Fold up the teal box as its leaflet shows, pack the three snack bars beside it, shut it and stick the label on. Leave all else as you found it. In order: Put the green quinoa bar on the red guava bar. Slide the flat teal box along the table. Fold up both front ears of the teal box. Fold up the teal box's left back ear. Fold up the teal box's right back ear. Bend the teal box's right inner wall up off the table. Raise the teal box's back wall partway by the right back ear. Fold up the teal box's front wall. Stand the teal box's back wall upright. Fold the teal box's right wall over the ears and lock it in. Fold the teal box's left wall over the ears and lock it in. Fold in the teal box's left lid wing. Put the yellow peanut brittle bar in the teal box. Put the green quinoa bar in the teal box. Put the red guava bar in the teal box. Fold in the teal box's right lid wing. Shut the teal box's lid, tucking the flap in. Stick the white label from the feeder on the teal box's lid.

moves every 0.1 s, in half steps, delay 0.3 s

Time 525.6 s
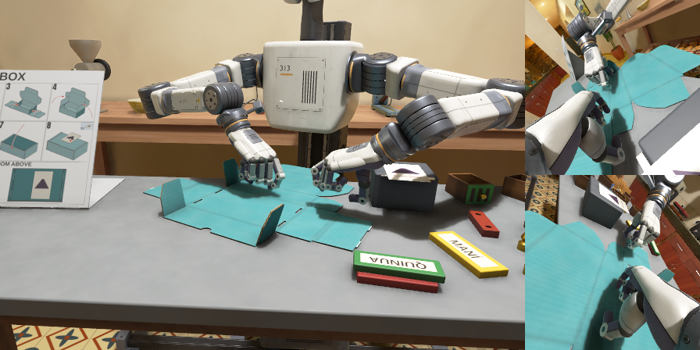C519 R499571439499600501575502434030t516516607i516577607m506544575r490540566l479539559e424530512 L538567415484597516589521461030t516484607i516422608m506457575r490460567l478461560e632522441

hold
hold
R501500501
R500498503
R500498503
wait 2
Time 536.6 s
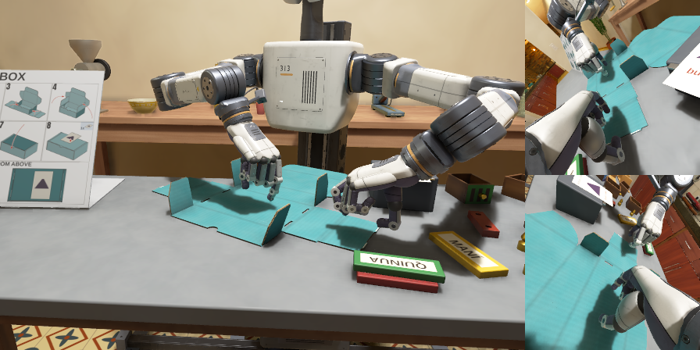C519 R498565420490599508577512437034t515513625i515580626m506544575r490540566l479539559e438522497 L543568387488599506588514454030t515484607i516422608m506457575r490460566l478461560e618520433

hold
L500500500
hold
hold
R499514499 L499510499
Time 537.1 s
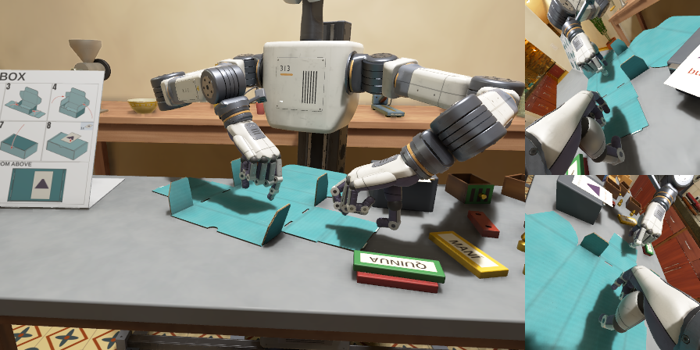C519 R498564420491599508577512437034t515513625i515580626m506544575r490540566l479539559e438522497 L543568387488599506588514454030t515484607i516422608m506457575r490460566l478461560e618520433

R497530497 L497520497e496500499
R497538497 L497526497
R498536496 L496524496
R497532497501500501500 L493518502
R494536500 L489514503500500503500
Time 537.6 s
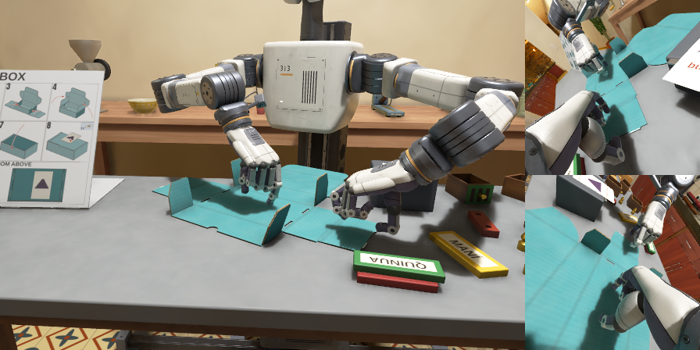C519 R498568420490599508577512437034t515513625i515580626m506544575r490540566l479539559e438523497 L543571387488599506588514454030t515484607i516422608m506457575r490460566l478461560e618521433

R493536502i500504501 L485510505503500506500
R493536502i500505501 L482506505
Ri500507501 L486502503503500503500
Ri499510502
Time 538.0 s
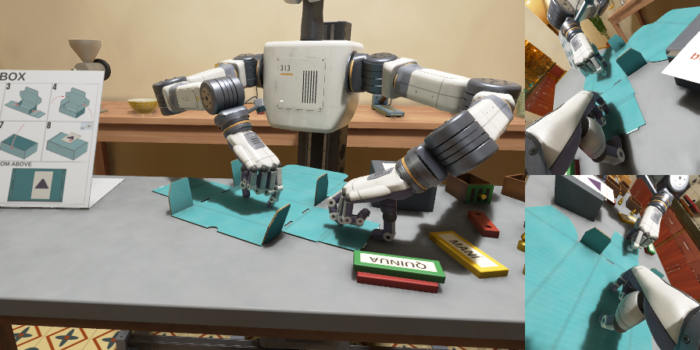C519 R499569419493600505577509437032t515513625i515576624m506544575r490540566l479539559e438525497 L542573388486599506588515454030t515484607i516422608m506457575r490460566l478461560e617522433

Ri499513502 Lt501499500
Ri499515502
Ri499517502 Lt501498500
Ri499518502 Lt501498499
Ri499520502 L492506500t501497499
